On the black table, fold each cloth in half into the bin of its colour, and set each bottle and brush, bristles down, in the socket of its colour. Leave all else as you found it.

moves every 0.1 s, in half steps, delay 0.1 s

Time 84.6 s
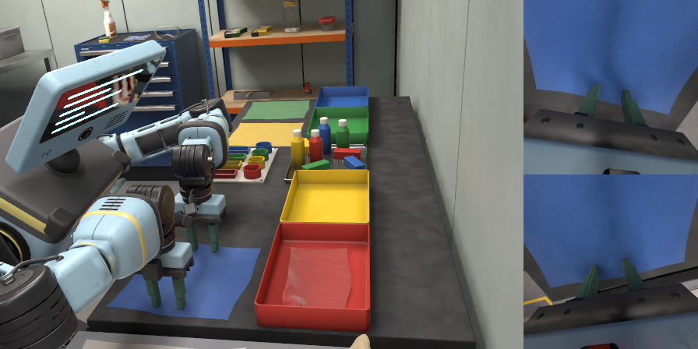C523 R442653457499600500596501474039e418598384 L455652507500600500403500526039e459600583

R502506499499500498497
L502504499500500500497
R504506499499500498497
L502504499500500500497
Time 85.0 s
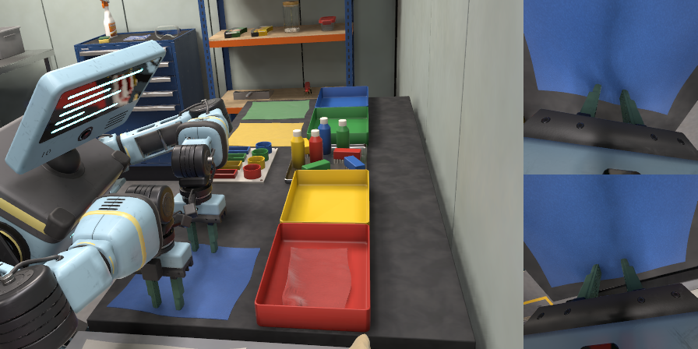C523 R441653457499600500596500474035e418598384 L455652507500600500403500526035e459600583

R504506499499500498497
L502504499500500500497
R506506498499500498497
L502504499500500500497
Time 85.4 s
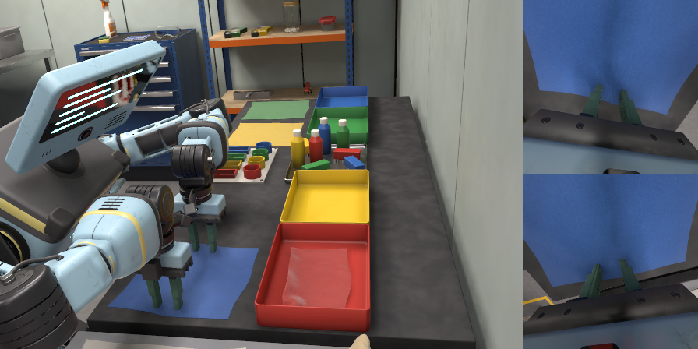C523 R441653457499600500596500474031e418597384 L455652507500600500403500526030e459600583

R504506499499500498497
L502504499500502500497
R506506498501500498497
L502504499500500500497
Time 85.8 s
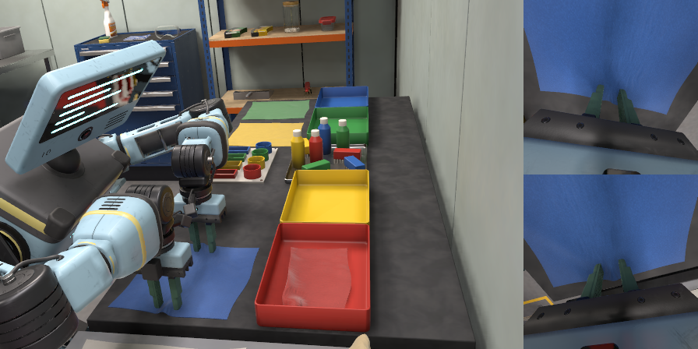C523 R441653457499600500596500474027e418597384 L455652507500600500404500527026e459600583

R504506499499500498497
L502504499500500500497
R504506499499500498497
L502504499500500500497
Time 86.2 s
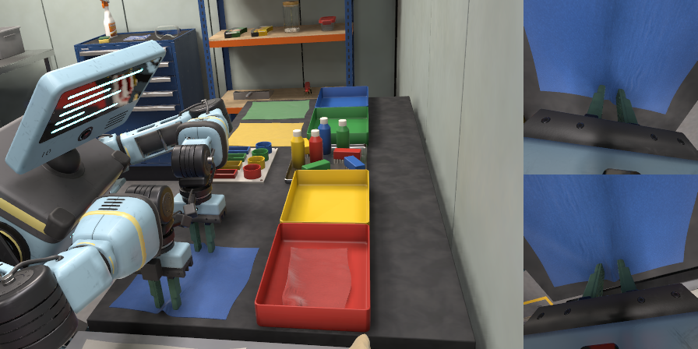C523 R441653457500600500596500474023e418598384 L455652507500600500404500527021e459600583

R506506498500500500497
L502504499500500500497
R504506499499500498497
L502504499500500500497
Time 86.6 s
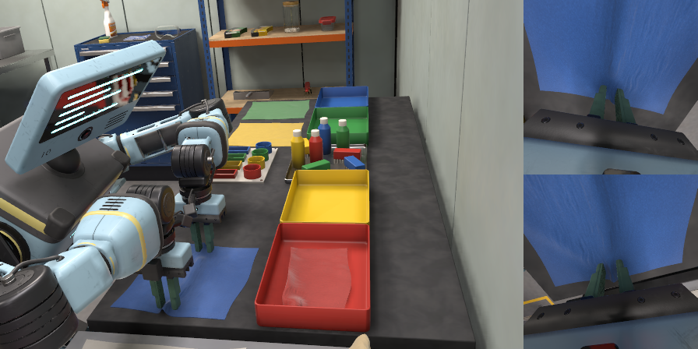C523 R442653457499600500596501473019e418598384 L455652507500600500404500526017e459600583

R503506497499500498497
L502504499500500500497
R504506499500500500497
L502504499500500500497
